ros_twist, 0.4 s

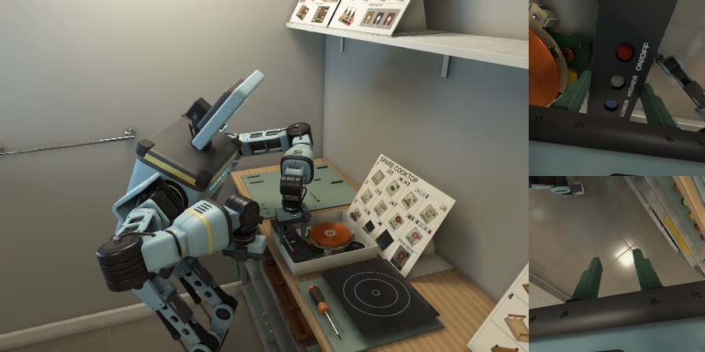R 352 -309 151, -1 1 -100, 100 5 -1, 44. L 417 0 76, -1 0 -100, -85 -52 1, 69. Base. Camera 660 -1142 855, -26 87 -42, 96 26 -4

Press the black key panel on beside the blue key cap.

right_twist: {linear: {x: 0.000, y: 0.000, z: 0.000}, angular: {x: 0.00, y: 0.00, z: 0.00}}
right_gripper: {position: 0.044}
left_twist: {linear: {x: 0.000, y: 0.000, z: -0.023}, angular: {x: 0.00, y: 0.00, z: 0.00}}
left_gripper: {position: 0.058}
cmd_vel: {linear: {x: 0.000, y: 0.000}, angular: {z: 0.000}}
